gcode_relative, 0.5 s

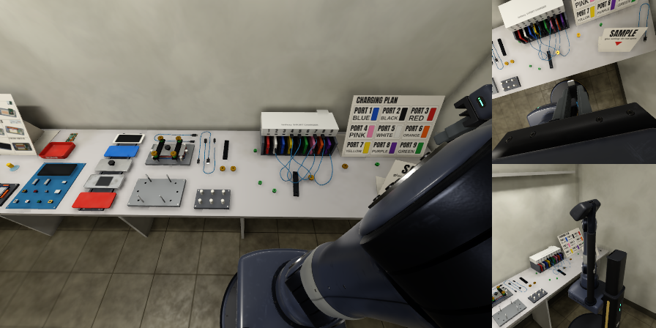R 289 -253 1273, 28 -1 -96, -2 -100 0, 15. Base. Head 0 52. Camera 15 153 1541, 61 0 -79, 0 -100 0

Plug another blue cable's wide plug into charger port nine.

G91 G1 X11.5 Y-0.8 Z-79.9 A-0.4 B0.0 C0.0 S0.0
